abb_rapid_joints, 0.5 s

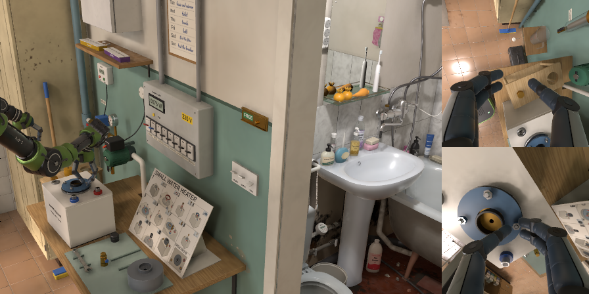R joints -23 36 59 38 -109 74, 579 57 244, 0 0 -100, 73 -68 0, 11, tips 0 -15 146, 12 13 146, -12 14 146. L joints 33 6 111 37 -75 121, 550 440 322, 31 14 -94, 87 -44 22, 42, tips 0 30 146, 12 -28 146, -12 -29 147. Torso joints 841. Base. Camera -408 -1610 1207, 68 62 -40, 67 -74 1
T_ROB_R: MoveAbsJ [-22.7,35.6,58.8,38.0,-108.6,73.9], vmax, fine, tool0;
T_ROB_R: g_MoveTo 11.2;
T_ROB_R: Set_thumb [0.0,-14.8,145.8];
T_ROB_R: Set_index [11.5,13.3,146.3];
T_ROB_R: Set_middle [-11.5,13.9,146.5];
T_ROB_L: MoveAbsJ [32.9,6.1,111.1,36.8,-75.4,120.6], vmax, fine, tool0;
T_ROB_L: g_MoveTo 41.6;
T_ROB_L: Set_thumb [0.0,30.0,145.6];
T_ROB_L: Set_index [11.5,-28.5,146.4];
T_ROB_L: Set_middle [-11.5,-28.9,146.6];
Set_torso [841.2];
Set_base [0.0,0.0,0.0];

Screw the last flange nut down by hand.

T_ROB_R: MoveAbsJ [-22.2,32.3,63.1,39.9,-100.4,85.5], vmax, fine, tool0;
T_ROB_R: g_MoveTo 0.0;
T_ROB_R: Set_thumb [0.0,-6.4,144.1];
T_ROB_R: Set_index [11.5,7.0,146.0];
T_ROB_R: Set_middle [-11.5,6.8,145.3];
T_ROB_L: MoveAbsJ [32.8,6.1,111.0,36.8,-75.3,120.7], vmax, fine, tool0;
T_ROB_L: g_MoveTo 42.0;
T_ROB_L: Set_thumb [0.0,29.9,145.0];
T_ROB_L: Set_index [11.5,-28.7,146.4];
T_ROB_L: Set_middle [-11.5,-29.0,146.7];
Set_base [0.1,0.0,0.0];
